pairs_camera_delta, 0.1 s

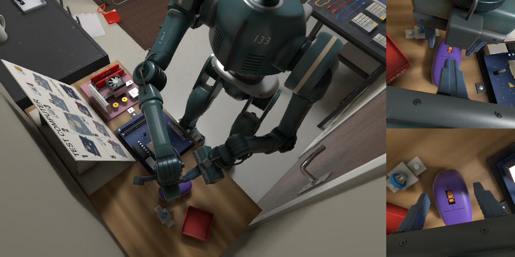R -85 203 851, -9 47 88, -36 -84 41, 70. L -24 163 828, -74 53 42, -38 -84 40, 0. Base. Camera 891, 10 -47 -88

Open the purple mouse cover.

R: position x=+0 y=+0 z=+0 rotation rx=+0.0 ry=-0.1 rz=+0.1 | L: position x=-1 y=+0 z=+0 rotation rx=+0.2 ry=-0.6 rz=-0.2 grip=+1
